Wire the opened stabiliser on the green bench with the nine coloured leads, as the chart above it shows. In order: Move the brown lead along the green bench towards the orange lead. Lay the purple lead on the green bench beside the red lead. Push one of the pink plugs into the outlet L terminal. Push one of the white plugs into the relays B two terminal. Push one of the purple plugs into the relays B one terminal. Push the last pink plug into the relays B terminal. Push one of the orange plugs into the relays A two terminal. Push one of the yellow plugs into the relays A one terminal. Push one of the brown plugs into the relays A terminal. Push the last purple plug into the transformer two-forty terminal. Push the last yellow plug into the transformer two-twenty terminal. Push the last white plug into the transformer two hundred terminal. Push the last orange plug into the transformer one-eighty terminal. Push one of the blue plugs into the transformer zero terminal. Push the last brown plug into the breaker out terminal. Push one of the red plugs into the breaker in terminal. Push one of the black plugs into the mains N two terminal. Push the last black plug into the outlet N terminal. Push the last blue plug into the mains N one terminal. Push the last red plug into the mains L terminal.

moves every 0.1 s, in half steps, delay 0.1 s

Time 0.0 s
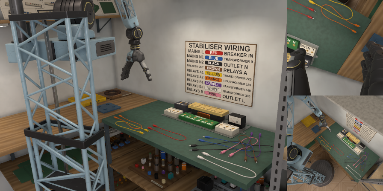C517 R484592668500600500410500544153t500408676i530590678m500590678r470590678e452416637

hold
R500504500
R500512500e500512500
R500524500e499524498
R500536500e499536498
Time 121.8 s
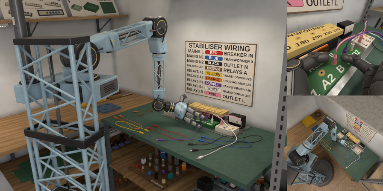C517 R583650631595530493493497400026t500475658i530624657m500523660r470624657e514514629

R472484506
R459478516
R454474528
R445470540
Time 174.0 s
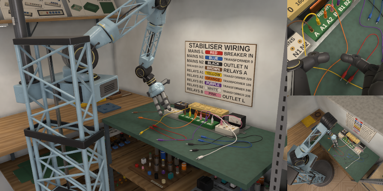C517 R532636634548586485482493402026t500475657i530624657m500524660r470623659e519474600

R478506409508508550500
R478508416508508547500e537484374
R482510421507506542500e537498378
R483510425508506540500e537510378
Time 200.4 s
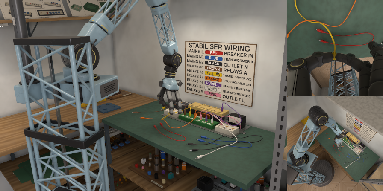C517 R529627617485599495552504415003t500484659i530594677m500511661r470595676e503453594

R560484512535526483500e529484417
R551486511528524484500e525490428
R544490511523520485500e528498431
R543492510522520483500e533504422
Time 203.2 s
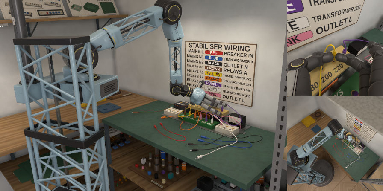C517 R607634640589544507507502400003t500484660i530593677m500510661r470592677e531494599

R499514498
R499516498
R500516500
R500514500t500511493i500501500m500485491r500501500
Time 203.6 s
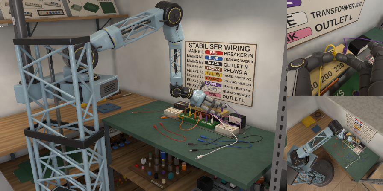C517 R607637640590544508507503400003t500484660i530593676m500510661r470593677e532497599

Rt500512492m500482489
Rt500514491i500501500m500480487r500501500
Rt500516490m500478485
Rt500517489m500475483
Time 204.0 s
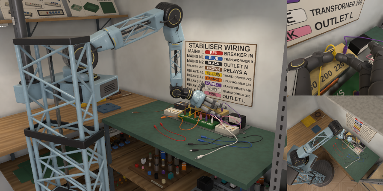C517 R607638640590544508507503400003t500484660i530594676m500510661r470595676e532498599

Rt500515490i500503499m500478485r500503499
R499500498t500508494i500514492m500489492r500514492
R500500500t500499498i500524486m500503498r500520488
R503500500497504500500t500496498i500521486m500508499r500520487
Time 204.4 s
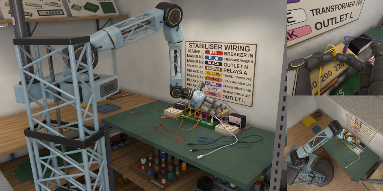C517 R607638640589544508507503400003t500484660i530602672m500510661r470603672e532498599

R508500501493508500500t500495499i500516489m500509499r500521484
R512500503490510500500t500495499i500509492m500506500r500517485
R511500504493510500500i500506495m500502500r500513488
Rt500497500r500508492
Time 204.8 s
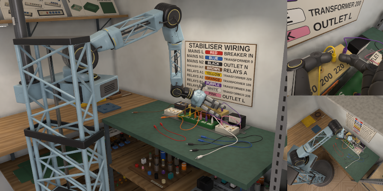C517 R609638640590544501502498400016t500480657i530623658m500518660r470626655e531499602

Rr500501500
R499500498t500499501r500495505
hold
hold
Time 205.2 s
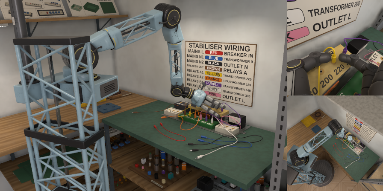C517 R609638640590544499500497400017t500478658i530625657m500518660r470627655e530499603

Rt500501500
hold
Rt500502500m500499500r500502498
Rt500505500m500496500
R503502500m500496500
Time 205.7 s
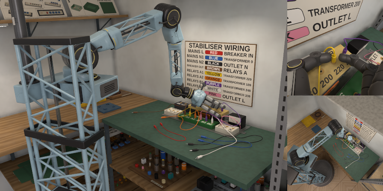C517 R609638640590544499500497400016t500479658i530625657m500518660r470622659e530499603

Rt500504500m500496500
Rt500498500m500495500
Rt500501499i500499501m500497498
Rt500507496i500494505m500487493r500499501
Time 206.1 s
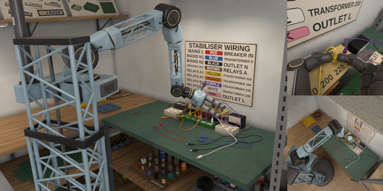C517 R609638640590544499500497400009t500482658i530625657m500514660r470622659e530500603

Rt500514493i500493506m500480487r500496504
R500502500t500515492i500493506m500478486r500492506
R500506500t500515492i500492506m500478486r500491507
R498512501i500492506r500492506
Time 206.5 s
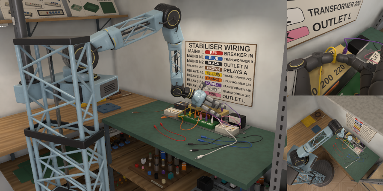C517 R609638640590544499500497400005t500484657i530618663m500512659r470617664e530500603

R497516500i500492506r500492505
R499520498i500492505r500492505
R499520498i500492505r500492505
R500520500i500493504r500492505
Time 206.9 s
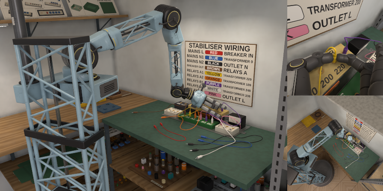C517 R609640640590544499500497400005t500484656i530608670m500512658r470608669e531501603

Ri500493504m500477486r500492504
hold
hold
R499506498500500500500i500497501r500494503
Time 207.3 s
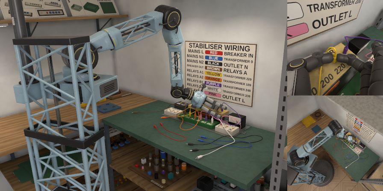C517 R609640640590544499500497400005t500484656i530600674m500512658r470601673e531502603

R499500498
R499498498
R500496500t500515492i500497501r500496502
R500496500
hold
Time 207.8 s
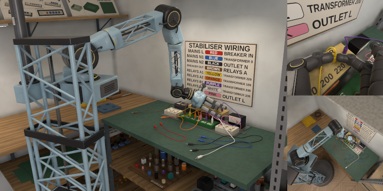C517 R609640640590545499500497400005t500484657i530596676m500512659r470597675e531501603

hold
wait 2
R502494499
hold
hold
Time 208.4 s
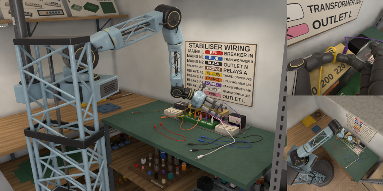C517 R609640640590544499500497400005t500484657i530595676m500512659r470596676e531501603

hold
Rt500513493i500502499m500479487r500502499
R499496498t500504497i500514493m500491494r500513493
Rt500494501i500517491m500505499r500520488
Rt500490502i500521487m500511501r500521487
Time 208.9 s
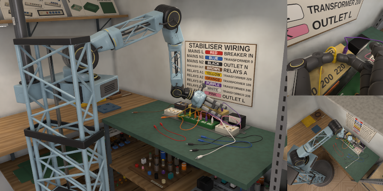C517 R609640640590544499500497400006t500483657i530603672m500512660r470602673e531501603

Rt500490502i500516489m500512501r500520485
Rt500492500i500512490r500517485
Rt500494499m500503500r500512488
Ri500505496r500511489
